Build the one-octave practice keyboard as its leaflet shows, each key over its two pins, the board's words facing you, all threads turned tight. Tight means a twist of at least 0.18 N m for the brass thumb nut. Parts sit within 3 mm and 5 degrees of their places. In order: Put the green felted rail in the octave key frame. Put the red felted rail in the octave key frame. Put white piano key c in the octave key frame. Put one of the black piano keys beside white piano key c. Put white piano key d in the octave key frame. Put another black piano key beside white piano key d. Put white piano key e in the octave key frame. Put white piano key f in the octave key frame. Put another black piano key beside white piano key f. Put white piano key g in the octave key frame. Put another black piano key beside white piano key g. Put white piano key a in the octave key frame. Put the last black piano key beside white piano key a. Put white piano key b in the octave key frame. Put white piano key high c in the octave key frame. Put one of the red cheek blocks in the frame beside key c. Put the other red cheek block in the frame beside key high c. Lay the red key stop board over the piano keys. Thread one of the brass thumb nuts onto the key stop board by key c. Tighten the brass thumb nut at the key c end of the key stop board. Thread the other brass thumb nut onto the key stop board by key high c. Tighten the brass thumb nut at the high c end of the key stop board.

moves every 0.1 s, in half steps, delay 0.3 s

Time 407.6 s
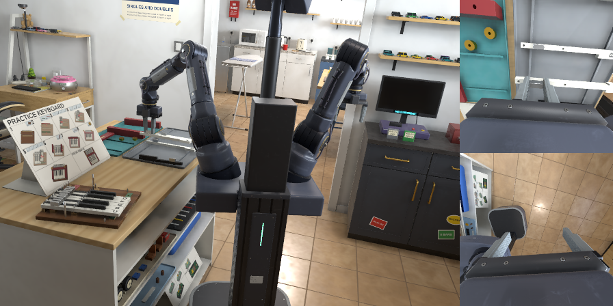C521 R641614671500600500600500506110e611535602 L414649691500600500596500473027e468549654

L462498384500496500500e478478446
L463498382500496500500
L463500380500494500500
L462500384
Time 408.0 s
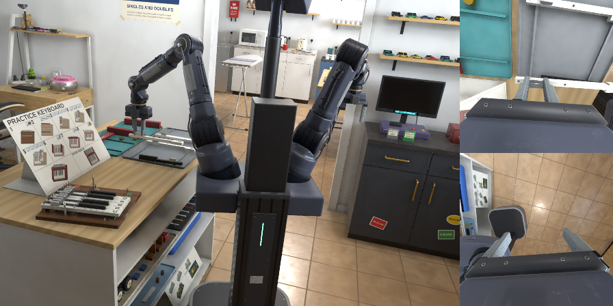C521 R641614671500600500600500506110e611535602 L407648670500600500597500476027e463543641

L461498382498496500500
L461498382498494500500
L461498380500494500500e476502475
L461498382500494500500
